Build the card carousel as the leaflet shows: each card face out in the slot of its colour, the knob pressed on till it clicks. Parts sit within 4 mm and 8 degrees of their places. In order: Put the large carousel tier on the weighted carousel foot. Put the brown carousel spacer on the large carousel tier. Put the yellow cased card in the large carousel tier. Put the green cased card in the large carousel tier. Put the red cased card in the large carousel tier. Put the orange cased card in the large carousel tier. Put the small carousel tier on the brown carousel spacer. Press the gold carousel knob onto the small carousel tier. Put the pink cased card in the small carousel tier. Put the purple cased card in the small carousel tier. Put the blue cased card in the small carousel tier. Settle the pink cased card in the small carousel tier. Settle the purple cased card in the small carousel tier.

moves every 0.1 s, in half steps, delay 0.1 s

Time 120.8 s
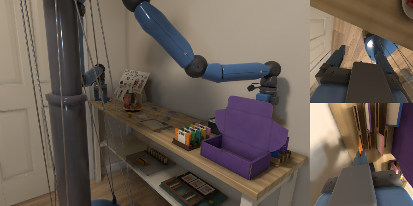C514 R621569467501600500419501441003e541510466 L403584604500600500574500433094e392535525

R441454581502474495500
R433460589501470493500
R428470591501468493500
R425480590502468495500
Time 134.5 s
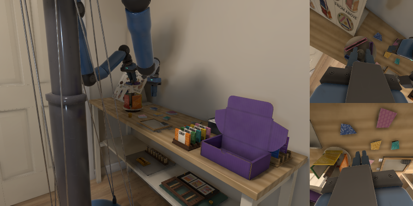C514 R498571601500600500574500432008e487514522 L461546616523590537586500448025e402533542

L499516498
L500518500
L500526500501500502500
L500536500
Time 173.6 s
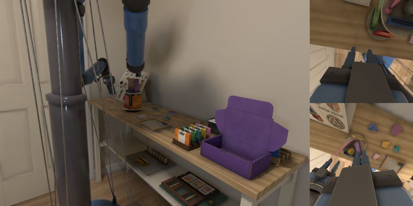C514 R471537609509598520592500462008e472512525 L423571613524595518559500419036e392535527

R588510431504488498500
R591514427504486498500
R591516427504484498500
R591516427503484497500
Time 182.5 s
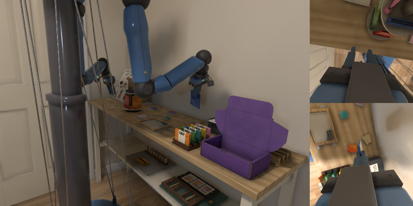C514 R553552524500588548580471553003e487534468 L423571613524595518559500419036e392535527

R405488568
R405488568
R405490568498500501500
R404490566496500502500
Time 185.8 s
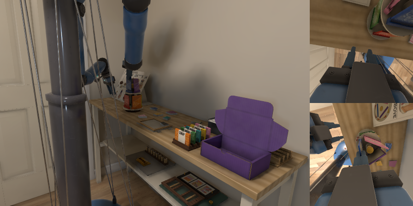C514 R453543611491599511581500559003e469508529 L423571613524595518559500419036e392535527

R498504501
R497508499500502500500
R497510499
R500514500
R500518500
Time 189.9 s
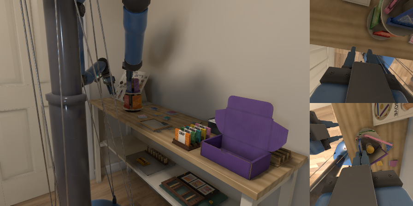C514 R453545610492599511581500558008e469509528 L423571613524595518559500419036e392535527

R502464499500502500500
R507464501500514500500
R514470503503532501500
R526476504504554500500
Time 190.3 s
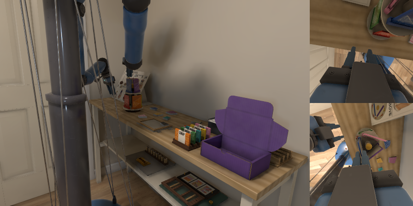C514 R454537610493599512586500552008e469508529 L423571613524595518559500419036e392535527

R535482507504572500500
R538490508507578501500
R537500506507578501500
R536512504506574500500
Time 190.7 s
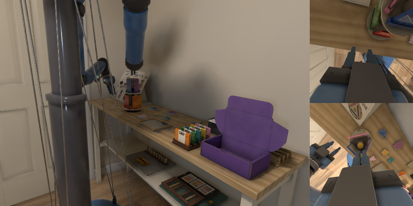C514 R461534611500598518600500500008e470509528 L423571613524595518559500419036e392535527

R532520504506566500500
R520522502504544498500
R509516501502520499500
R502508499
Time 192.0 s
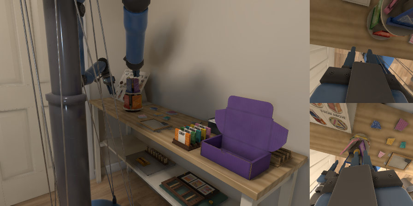C514 R466538614506599516586504449022e471507530 L423571613524595518559500419036e392535527

R481492521486564514500
R481494521489566509500
R480500519490566506500
R481508517490564502500
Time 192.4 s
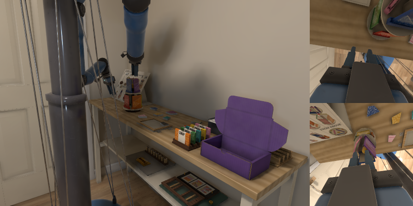C514 R462536619499600506550505414023e471497539 L423571613524595518559500419036e392535527

R485512515493556499500
R491512510497536497500
R498510505499516498500
R498506501
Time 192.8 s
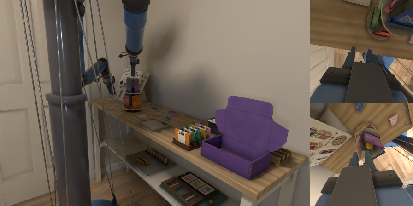C514 R459539623500600500512500401023e469488544 L423571613524595518559500419036e392535527

hold
hold
hold
R501508502500502500500
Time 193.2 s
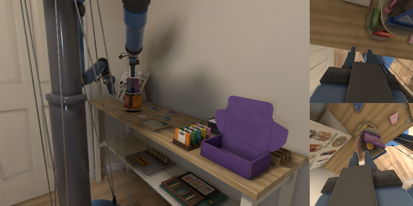C514 R458540623500600500510500401023e468488544 L423571613524595518559500419036e392535527

R502518506
R502526504
R501532502501500502500
R500530500
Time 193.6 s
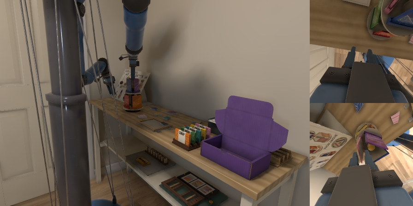C514 R459543624500600500509500400023e468487544 L423571613524595518559500419036e392535527

R501522497
R499512498
hold
hold
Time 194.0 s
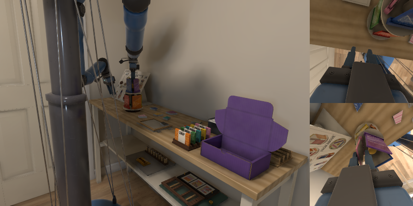C514 R459548623500600500509500400023e469488544 L423571613524595518559500419036e392535527

hold
R501498497500500500478
R502498495
hold
hold
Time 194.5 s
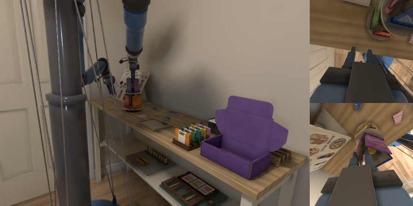C514 R459548623500600500509500400023e469489544 L423571613524595518559500419036e392535527

R499500498
hold
hold
hold
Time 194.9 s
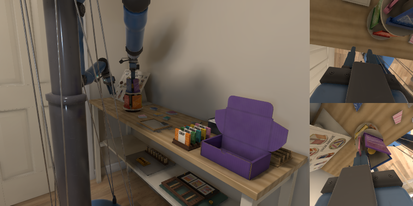C514 R459548623500600500509500400003e469489543 L423571613524595518559500419036e392535527

hold
R500500500500500500510
R500500500500500500506
hold
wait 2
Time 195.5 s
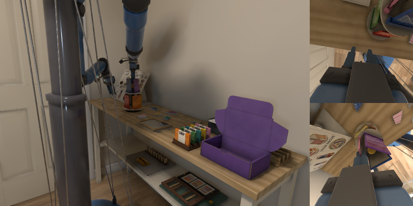C514 R459548623500600500509500400003e469489543 L423571613524595518559500419036e392535527

hold
R499496498
R499492498
R500484500
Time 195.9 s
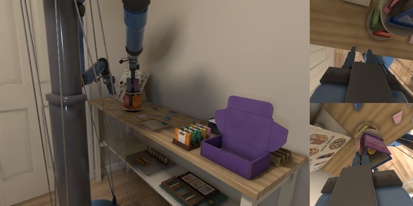C514 R459548623500600500509500400008e469489543 L423571613524595518559500419036e392535527

R500476500
R500468500
R500466500
R503464497500492500500
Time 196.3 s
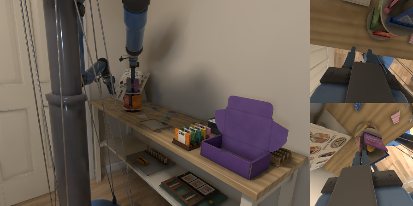C514 R459543623500600500509500400008e469489543 L423571613524595518559500419036e392535527

R507468491502476499500
R514474481504456498500
R523476471506438500500
R525484468511426495500
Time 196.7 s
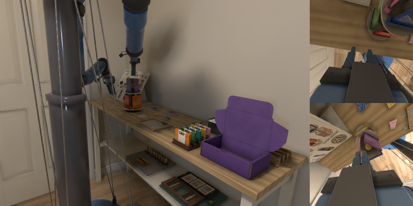C514 R460536621500600502528502404008e470492542 L423571613524595518559500419036e392535527

R525496468513422490500
R521508472515426483500
R515516479515430479500
R509520485511446480500
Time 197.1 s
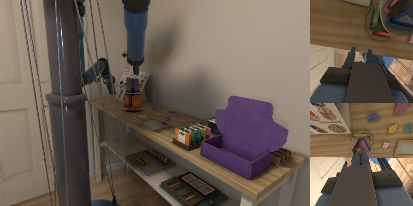C514 R466535614503599513575506435008e471505532 L423571613524595518559500419036e392535527

R504518494505470487500
R501512497502488495500
hold
hold
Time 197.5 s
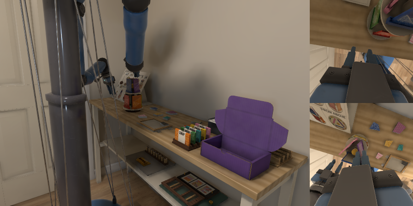C514 R467538612509598520591500458008e471511526 L423571613524595518559500419036e392535527

hold
hold
R500500500500500500515
hold
hold
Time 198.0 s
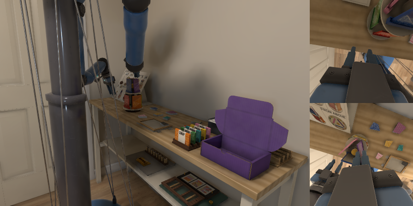C514 R467539612509598520591500458008e471511526 L423571613524595518559500419036e392535527

hold
hold
hold
R498502501
R494510502
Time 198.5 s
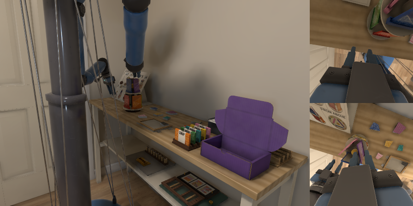C514 R467539612509598520591500458023e471511526 L423571613524595518559500419036e392535527

R494522502
R498532501
R499532498
R499526498
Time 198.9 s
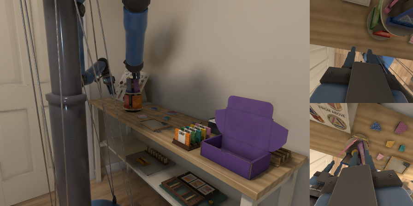C514 R466543612509598520591500458023e471511526 L423571613524595518559500419036e392535527

R499518498
R500508500
hold
hold
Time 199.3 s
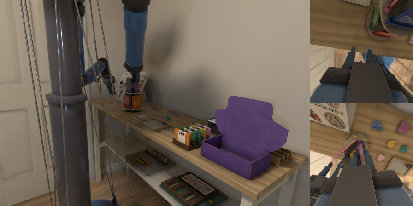C514 R466547612509598520591500458023e471512524 L423571613524595518559500419036e392535527

R504498498502500499478
R507498497
hold
hold
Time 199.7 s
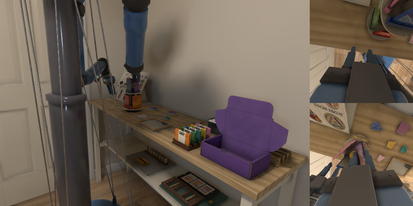C514 R467547612509597521591500458023e471513524 L423571613524595518559500419036e392535527

hold
hold
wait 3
R500500500500500500510
R500500500498500501506
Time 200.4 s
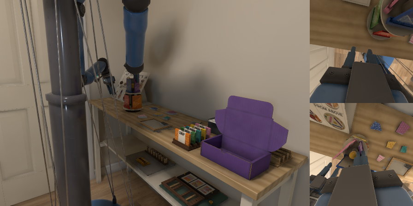C514 R467547612509597521591500458003e471513524 L423571613524595518559500419036e392535527

hold
hold
hold
hold
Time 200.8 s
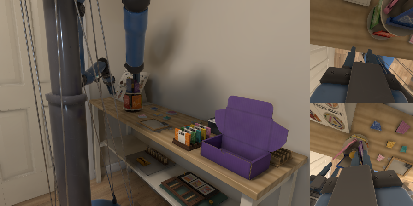C514 R467547612509598520591500458008e471513524 L423571613524595518559500419036e392535527

hold
hold
R500496500
R500490500
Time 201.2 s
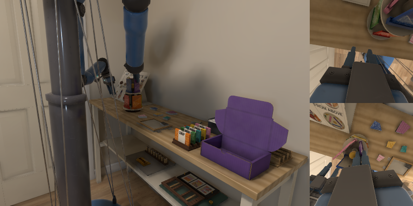C514 R467547612509598520591500458008e471513524 L423571613524595518559500419036e392535527

R500484500
R500476500
R499470498
R499464498
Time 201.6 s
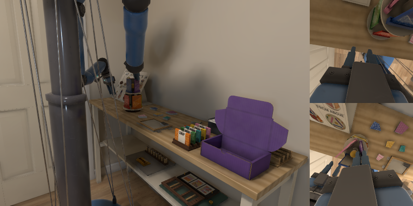C514 R467543612509598520591500458008e471512525 L423571613524595518559500419036e392535527

R500472500
R500486500
hold
hold
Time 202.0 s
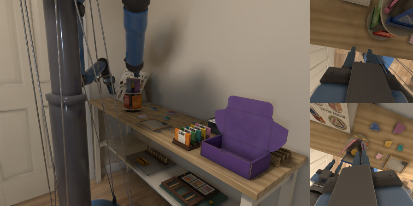C514 R467538612509598520591500458008e471511526 L423571613524595518559500419036e392535527

hold
hold
R500498500502500499515
R500496500
hold
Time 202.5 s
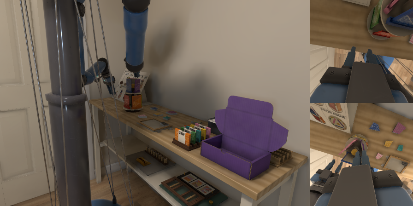C514 R467538612509597521591500458008e471511526 L423571613524595518559500419036e392535527

R500502500
R500504500
hold
hold
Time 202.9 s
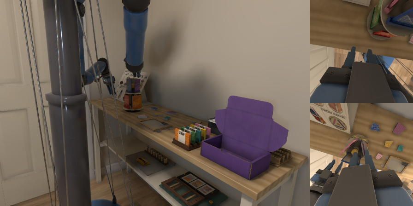C514 R467538612509597521591500458023e471511526 L423571613524595518559500419036e392535527

hold
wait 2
R503508497
R507516495497500499500
R505526496
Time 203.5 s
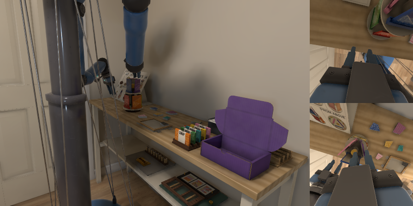C514 R468540612509597520591500458023e471511526 L423571613524595518559500419036e392535527

R502532499
R502532499
R500524500
R500512500
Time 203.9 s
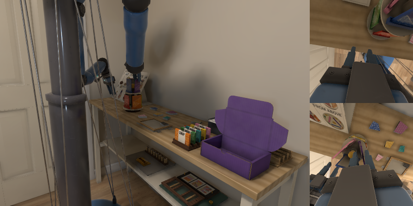C514 R468546611510598519591499458023e471513524 L423571613524595518559500419036e392535527

hold
hold
R496498500500500500478
R492498501
hold
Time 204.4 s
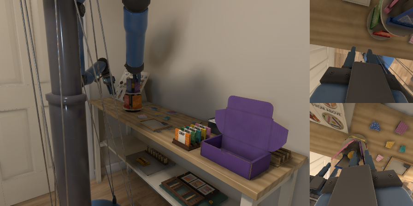C514 R468547611510598520591499458023e471513524 L423571613524595518559500419036e392535527

hold
hold
hold
hold
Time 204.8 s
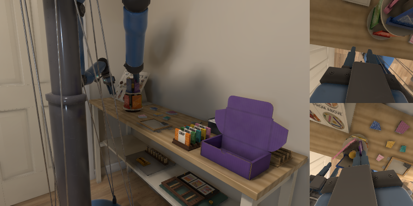C514 R467547612510598520591499458004e471513524 L423571613524595518559500419036e392535527

hold
hold
hold
R500500500500500500510
R500500500500500500506
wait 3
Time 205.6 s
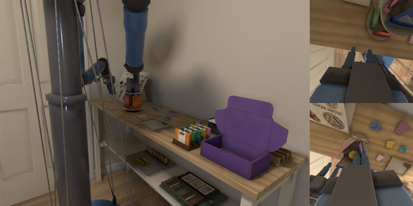C514 R467547612510598520591499458013e471513524 L423571613524595518559500419036e392535527

hold
R500496500
R500490500
R500484500
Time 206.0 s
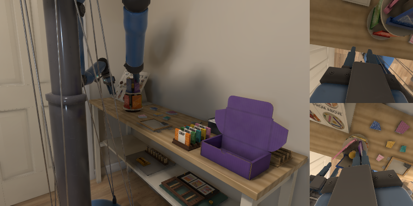C514 R467547612510598520591499458008e471513524 L423571613524595518559500419036e392535527

R500476500
R500470500
R500464500
R499472498
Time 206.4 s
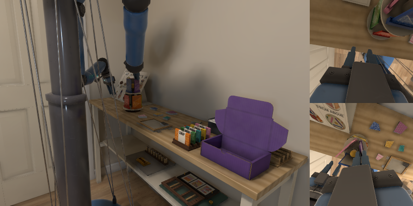C514 R467542612510598520591499458008e471511525 L423571613524595518559500419036e392535527

R500486500
R500496500
hold
hold
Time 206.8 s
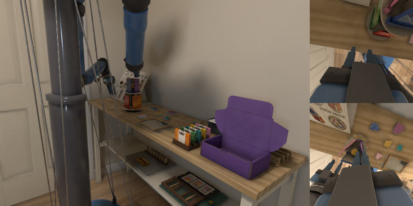C514 R467538612510598520591499458008e471510527 L423571613524595518559500419036e392535527

hold
R507502486502500499540 L479498496500500500540
R516502471503498501540 L451498492500500500540
R531498446503492503540 L423500487500500500540
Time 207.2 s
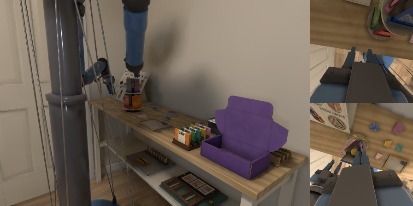C514 R468539611510597520591499458008e471512525 L421571613524595518559500419036e392535526

R544496423506484504540 L406500483500500500540
R549510410508480503540 L423498482500500500537
R549526406507478501540 L452498490
R548538408506478498540 L477500497
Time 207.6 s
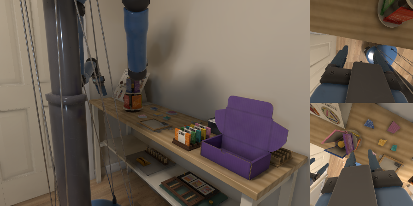C514 R476539596505597525595504468047e477522511 L404571610525595518559500419086e392534522

R548542413502480495532 L493500499499500503500
R549538414500484494500
R547532422500488496500
R534522440500494496500
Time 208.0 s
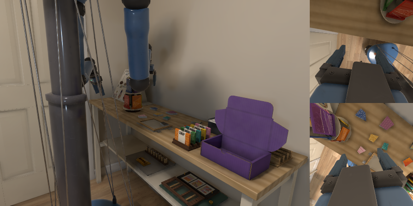C514 R487547576503596529598502483094e480531490 L401571609524596517559500419094e393534522

R521512463 L500500500
R510506483
R503502497500500500500
hold
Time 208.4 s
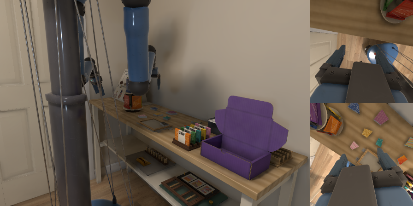C514 R493551566504595529599500485094e481533480 L401571609524596517559500419094e393534522

hold
hold
hold
hold
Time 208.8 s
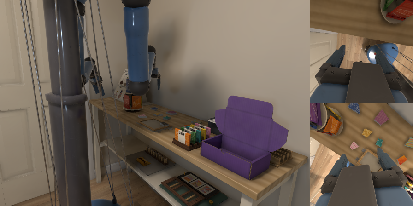C514 R493551566504595529599500485094e481533480 L401571610524596517559500419094e393534522

hold
hold
hold
hold
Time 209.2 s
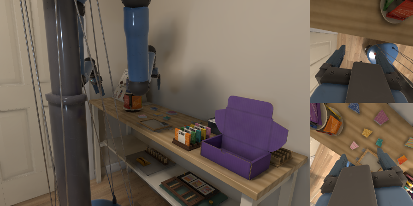C514 R493551566504595529599500485094e481533480 L401571610524596517559500419094e393534522

hold
hold
hold
hold
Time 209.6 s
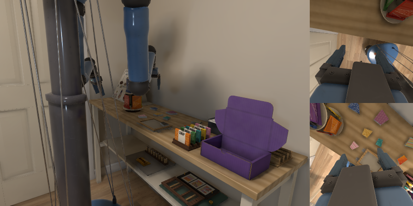C514 R493551566504595529599500485094e481533480 L401571610524596517559500419094e393534522

done
